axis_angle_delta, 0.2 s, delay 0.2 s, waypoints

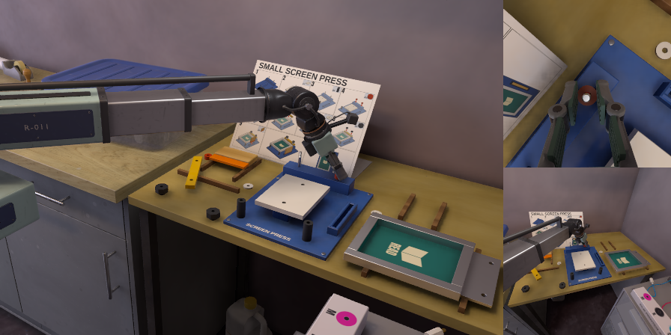R 717 -589 63, 35 -41 -84, -76 -65 0, 21. Base. Camera -399 -952 644, 78 44 -45, 51 -86 4

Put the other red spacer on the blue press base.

position: 0.0 0.0 0.3; rotation: -0.09 0.99 -0.04 0.5; gripper: 3.1
base: 0.0 0.0 0.0
